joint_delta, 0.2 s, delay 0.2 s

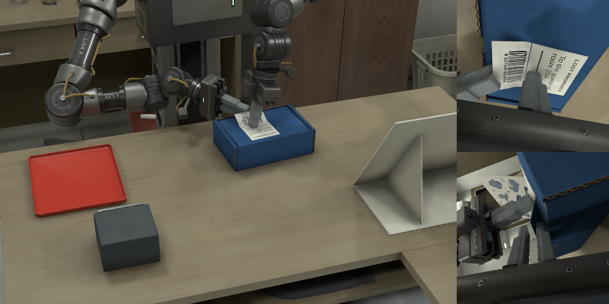R joints 45 37 -83 130 29 -46 -47, 520 -39 88, 78 61 -13, -15 -1 -99, 12. L joints 105 0 -106 73 -67 21 80, 575 -32 83, 2 -21 -98, 100 4 1, 0. Torso joints 610. Base. Camera 2052 -633 1045, -79 28 -55, 34 94 0

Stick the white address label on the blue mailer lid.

R549658468538381661643501 L497498498496500502497501 B500500500
